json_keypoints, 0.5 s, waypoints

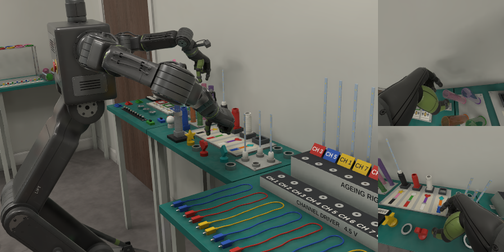R 429 -171 853, 0 54 -84, 100 0 0, 30, tips 15 16 124, 15 78 125, 6 44 74, -10 40 66, -21 39 60. L 577 276 943, 0 -1 -100, -84 -54 0, 21, tips 15 -21 124, 15 -72 125, 6 -43 74, -9 -40 66, -21 -39 60. Base. Camera -184 -1518 1352, 34 89 -31, 93 -37 -6
{"right": {"points": [429.1, -235.7, 954.3, 403.9, -170.8, 853.4, 453.9, -170.9, 853.3], "thumb": [15.1, 15.7, 124.4], "index": [15.4, 77.6, 125.4], "middle": [5.9, 43.9, 73.9], "ring": [-9.8, 39.9, 66.0], "little": [-21.0, 38.7, 59.7]}, "left": {"points": [576.9, 276.6, 1062.7, 559.7, 264.7, 942.7, 594.5, 287.2, 942.6], "thumb": [15.3, -21.4, 124.3], "index": [15.3, -72.3, 125.2], "middle": [6.4, -43.4, 73.7], "ring": [-9.5, -40.2, 66.2], "little": [-20.9, -38.7, 59.8]}, "base": [0.0, 0.0, 0.000]}

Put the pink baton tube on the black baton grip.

{"right": {"points": [434.5, -343.8, 899.8, 401.9, -279.1, 801.0, 450.9, -273.2, 801.0], "thumb": [15.1, 16.1, 124.3], "index": [15.4, 77.0, 125.3], "middle": [5.9, 44.0, 74.0], "ring": [-9.9, 39.9, 65.9], "little": [-20.7, 38.7, 59.8]}, "left": {"points": [577.4, 276.4, 1062.5, 560.3, 264.5, 942.5, 595.0, 286.9, 942.5], "thumb": [15.3, -21.5, 124.3], "index": [15.3, -72.0, 125.2], "middle": [6.4, -43.9, 73.5], "ring": [-9.5, -40.3, 66.2], "little": [-20.7, -38.6, 59.8]}}
